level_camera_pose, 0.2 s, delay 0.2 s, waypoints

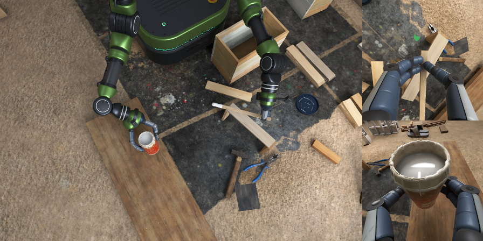R -135 1033 232, 51 49 -71, -81 0 -58, 56, tips 0 -36 144, 12 36 147, -12 38 146. L 349 1008 343, 18 94 -30, -33 -23 -92, 1, tips 0 10 144, 12 -7 145, -12 -9 145. Camera 1233, 0 95 30, 100 0 0
R466758308551549429419500442056t500500500i500500500m500500500 L587752336518594470467477408001t500500500i500500500m500500500

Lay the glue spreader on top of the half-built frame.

R456767301543550424413500451042t500534488i500470491m500470493 L591766335516597479477483404000t500492497i500504499m500506497
